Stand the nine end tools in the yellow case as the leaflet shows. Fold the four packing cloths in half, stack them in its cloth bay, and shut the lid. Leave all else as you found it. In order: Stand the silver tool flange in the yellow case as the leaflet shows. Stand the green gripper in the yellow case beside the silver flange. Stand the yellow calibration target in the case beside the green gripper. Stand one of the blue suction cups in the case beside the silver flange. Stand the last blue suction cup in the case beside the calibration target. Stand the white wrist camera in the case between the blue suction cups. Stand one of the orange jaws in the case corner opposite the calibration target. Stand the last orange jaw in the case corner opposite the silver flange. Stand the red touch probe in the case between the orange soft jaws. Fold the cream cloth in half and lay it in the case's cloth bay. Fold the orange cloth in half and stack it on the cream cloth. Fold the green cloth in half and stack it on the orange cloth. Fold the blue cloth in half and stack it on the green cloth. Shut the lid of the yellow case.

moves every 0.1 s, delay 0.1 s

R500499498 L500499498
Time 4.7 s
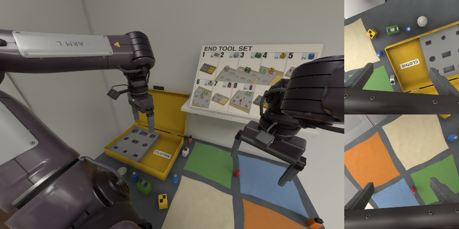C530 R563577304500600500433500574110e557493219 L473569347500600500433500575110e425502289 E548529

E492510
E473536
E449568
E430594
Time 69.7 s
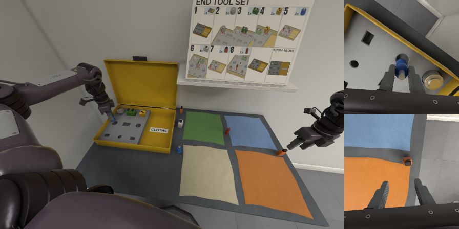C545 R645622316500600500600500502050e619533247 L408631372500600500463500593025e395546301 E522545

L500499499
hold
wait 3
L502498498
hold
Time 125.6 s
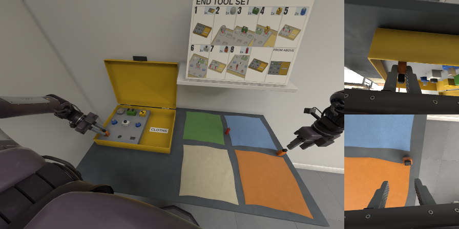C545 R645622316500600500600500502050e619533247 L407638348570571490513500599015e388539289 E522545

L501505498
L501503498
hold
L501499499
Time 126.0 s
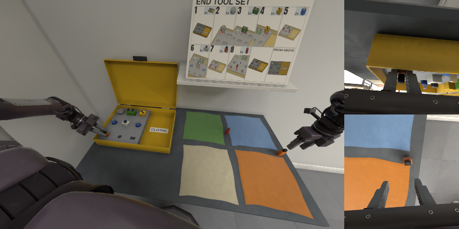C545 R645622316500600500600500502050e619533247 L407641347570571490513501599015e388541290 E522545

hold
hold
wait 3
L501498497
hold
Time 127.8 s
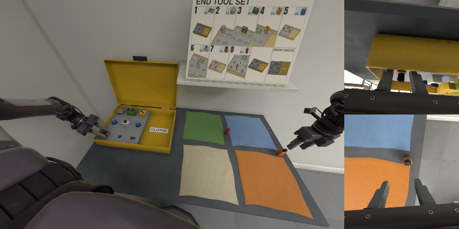C545 R645622316500600500600500502050e619533248 L407641347570571490513501599030e388541290 E522545

R502501500 L498485498501500501500
R502503502 L498476499
R503504503 L500470499501499502500
R504505503 L510470499501496504500
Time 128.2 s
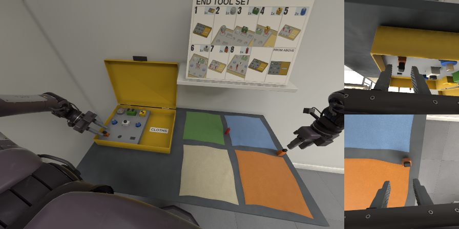C545 R646623317500600500600500502044e619533249 L406633348569572491513500599040e388537288 E522545

R504506503 L520474498500493506500e497477478
R504506503e497512510 L530481497500491506500e496483476
R505506503 L538488497500490505500
R504507503 L541493497500490504500
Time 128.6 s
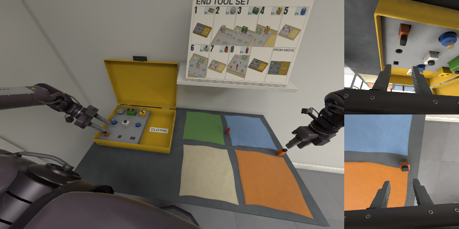C545 R648626319500600500600500502044e618536252 L416624348563577499501500600040e387528279 E522545

R503507504 L541495497500490504500
R503508503 L541496497500490504500
R502508502 L541497497500490503500
R501508501 L542498498500491502500
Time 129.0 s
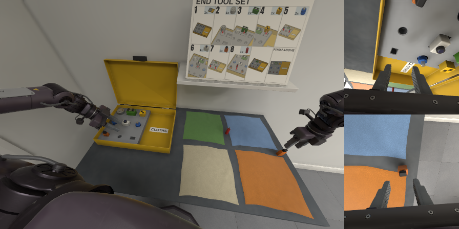C545 R649629321500600500600500501044e616539255 L434622347558581509486500599040e384527271 E522545

R502508501 L542498498500492501500
R502508500 L542499498500492501500
R500509500 L542499499500492502500
R500508500e497511506 L541500500500493501500
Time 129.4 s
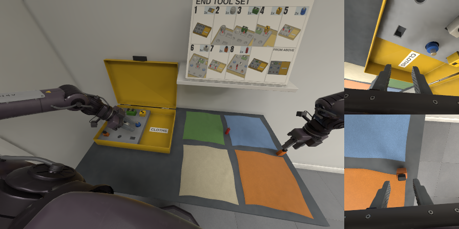C545 R650633322500600500600500502044e615542257 L453622347554583516473499596040e383531272 E522545

R500509500e499513505 L541500500499493501500
R500509499 L542500500499493501500
R500509498 L542500501500493501500
R500508499 L541500501500493501500
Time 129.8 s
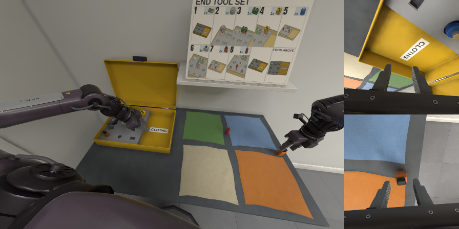C545 R650638323500600500600500502044e615546258 L471623347551584521462500593040e383544280 E522545

R500508499 L540500501500494501500
R499508499 L541500502500494501500
R499509498 L542500503500494500500
R499509498 L542501502500495500500
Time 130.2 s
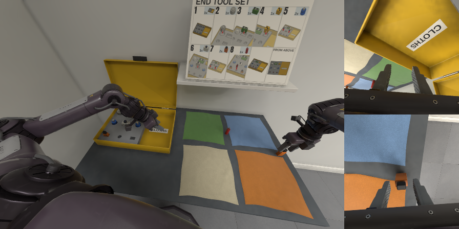C545 R650641323500600500600500502044e615549259 L489623349547584525453500588040e391570293 E522545

R500508498 L540501502500496501500e539524531
R500506499 L535500501500497501500e533510527
R499505498e496511505 L528500502500497500500e525503521
R498504497 L519500501e518501514
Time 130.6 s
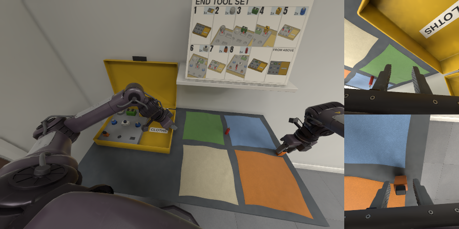C545 R650645323500600500600500502044e614551259 L504623350545585528449499586040e405581306 E522545

R499502497500501500500 L512500500e512500509
L505500499e506499505
hold
hold
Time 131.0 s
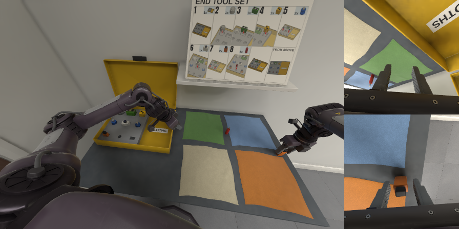C545 R650646322500600500600500501044e614553259 L510624350545585528447500585040e410580310 E522545

hold
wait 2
L499500500
L498500501
hold
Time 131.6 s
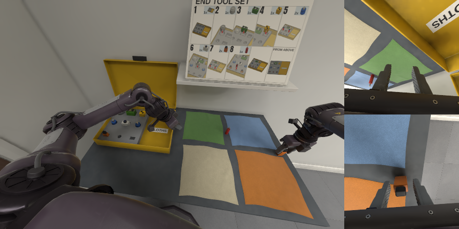C545 R650646322500600500600500501044e614553260 L510624351545585528447500585040e410580310 E522545

hold
R499500498
hold
R499499498500500500492
hold
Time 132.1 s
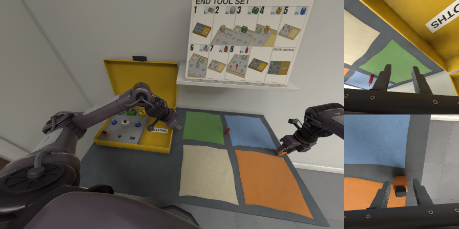C545 R650646322500600500600500501044e614553260 L510624351545585528447500585040e410580310 E522545

hold
hold
R498499498500500500492
hold
R499499498500500500492
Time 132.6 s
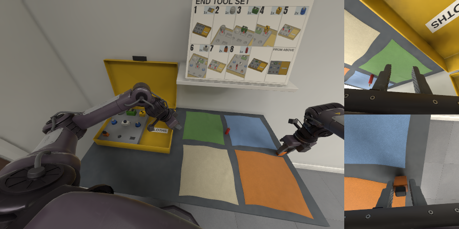C545 R650646322500600500600500501029e614553260 L510624351545585528447500585040e410580310 E522545

hold
R499499498500500500492
hold
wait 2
R499497498 L506499499500499500500
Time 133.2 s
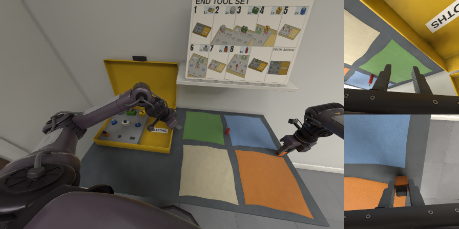C545 R650646322500600500600500501025e614553260 L510624351545585528447500585040e410580310 E522545

R499495498 L513499499e513499509
R499492499 L521500499500499500500e518497513
R499489499501500500500 L527500500e525500515
R499487498 L533500500500499500500e532499517
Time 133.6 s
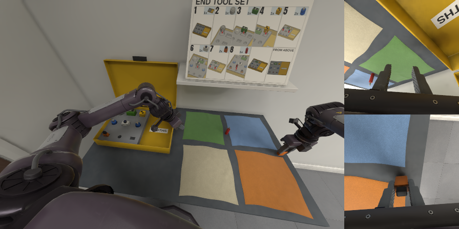C545 R650645322500600500600500501025e614552259 L514624351545585529446500584040e415580313 E522545

R499485498 L537499500500498500500e536497518
R499485498 L539499500e539501515
R498485498 L539500501500499500500e540502512
R498485497 L539501501500498500500
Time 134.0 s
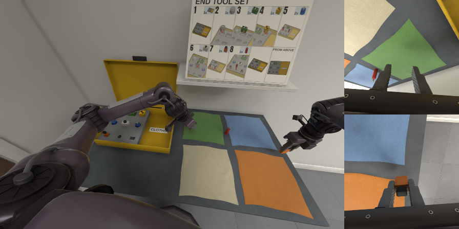C545 R650639322500600501600500501025e615548258 L532624352544585529445500583040e429579320 E522545

R498485497 L539501501
R497486495 L539501501501499499500
R495487493500501500500 L538501502501499499500
R494488490 L538501502500498500500
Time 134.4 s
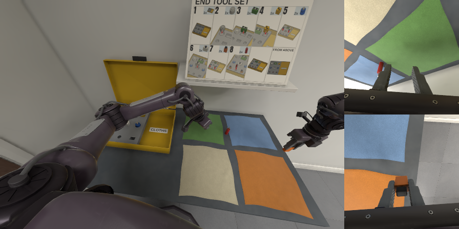C545 R649634322500600501600500501025e616545255 L547625352543585530443500582040e447580323 E522545

R494489489500502500500 L538501502
R494491488 L538503502
R493491488500502500500 L538503503501499499500
R492492488 L537505504
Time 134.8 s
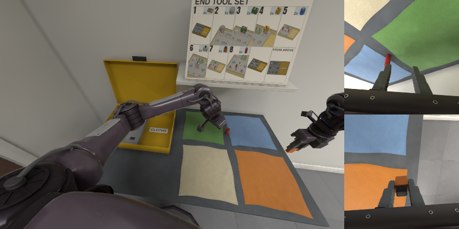C545 R647629317500600501600500499025e620541249 L567627354542585531441500581040e464578323 E522545

R492492489500502500500 L534508504500499500500
R493494490 L530508503
R495496491499501500500 L524507502500499499500
R496497493 L516505502
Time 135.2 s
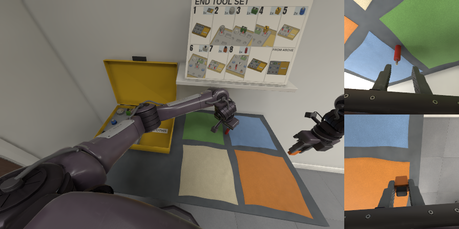C545 R644626313500600501600500496025e623540243 L583630356542585531440500580040e479576319 E522545

R496497495500501500500 L509503502
hold
hold
hold
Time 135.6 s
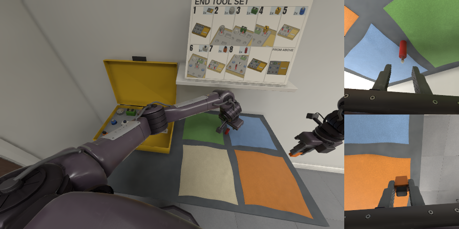C545 R644625311500600500600500495025e623539241 L588632357542585532440500580040e485575317 E522545

hold
L499499499
hold
L499500499500500500496
L499502499
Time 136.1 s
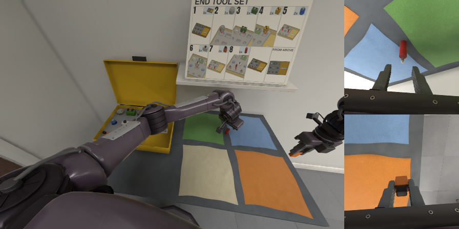C545 R644625311500600500600500495025e623539241 L588632357542585532440500580040e485575317 E522545

L499506499
L498509499
L498510500
L499512500
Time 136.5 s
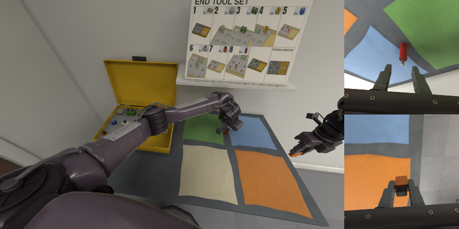C545 R644625311500600500600500495025e623539241 L588635357542585532440500580036e485576316 E522545

L500514500
L499514501
L500512501
L500510500
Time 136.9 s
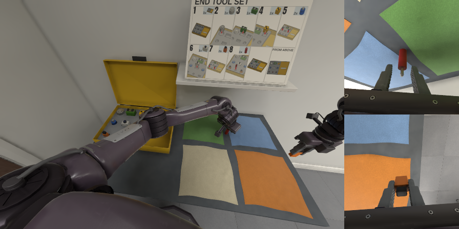C545 R644625311500600500600500495025e623539241 L589641358542585532440500580036e485579315 E522545

L500507500
L500504500
L499502499
hold
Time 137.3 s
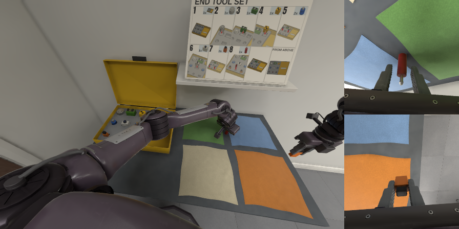C545 R644625311500600500600500495025e623539241 L589645358542585532440500580036e487580314 E522545

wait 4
L498498499
hold
hold
hold
L498499499500500500492
hold
hold
hold
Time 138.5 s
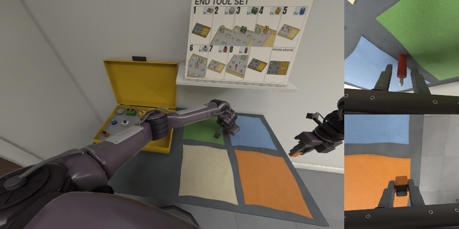C545 R644625311500600500600500495025e623539241 L589645358542585532440500580036e486580314 E522545

hold
L498499499500500500492
hold
L499498499501500500492
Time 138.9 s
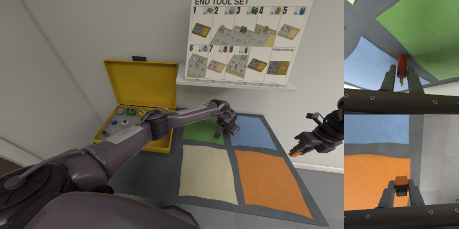C545 R644625311500600500600500495025e623539241 L589645358542585532440500580022e486580314 E522545

hold
L499499499500500499500
hold
L498499500500500500493
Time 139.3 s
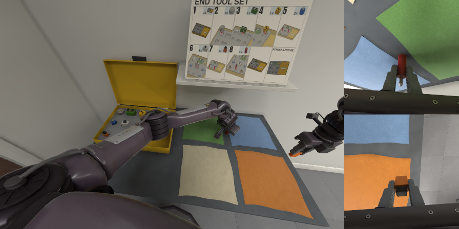C545 R644625311500600500600500495025e623539241 L589645358542585532440499580017e486580314 E522545

hold
hold
hold
R494498500 L498493498
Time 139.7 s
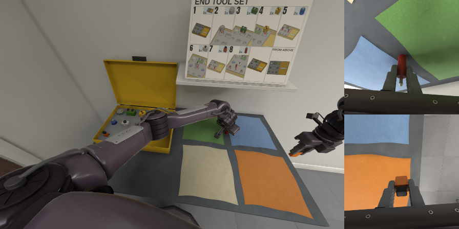C545 R644625311500600500600500495025e623539241 L589645358542585532440499580017e486580314 E522545

R488498501500501500500 L497486498
R481497502500502499500 L496479497
R476497502500503499500 L494474496
R472497503500503500500e496494505 L488471494499501500500
